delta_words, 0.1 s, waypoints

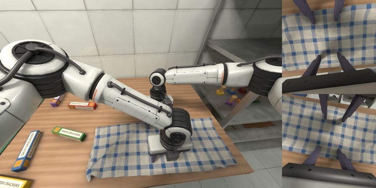R 77 484 284, 3 97 -24, -99 0 -11, 69. L 89 486 138, 0 100 0, 99 0 11, 69. Base. Head -6 43. Camera 500, 0 68 73, 100 0 0

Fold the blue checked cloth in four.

R down 4 tipaway 0 close 10 L down 2 away 2 cw 1 close 10 B500500500
